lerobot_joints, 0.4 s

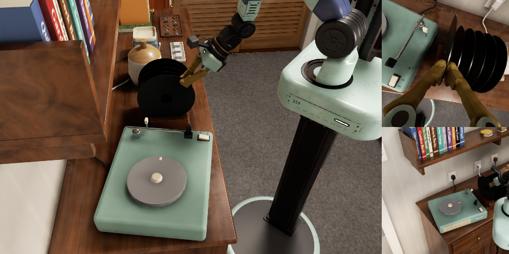R joints 90 44 126 -53 -36 11, 168 -343 185, 47 -48 -74, -71 -70 0, 1. Torso joints 851. Camera 751 149 761, -55 -44 -71, -63 78 0
{"j1.pos": 89.6, "j2.pos": 44.4, "j3.pos": 126.5, "j4.pos": -52.7, "j5.pos": -36.0, "j6.pos": 10.9, "grip.pos": 1, "t1.pos": 850.7}

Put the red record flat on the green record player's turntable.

{"j1.pos": 89.6, "j2.pos": 28.0, "j3.pos": 128.5, "j4.pos": -73.0, "j5.pos": -29.5, "j6.pos": 34.8, "grip.pos": 0, "t1.pos": 850.6}
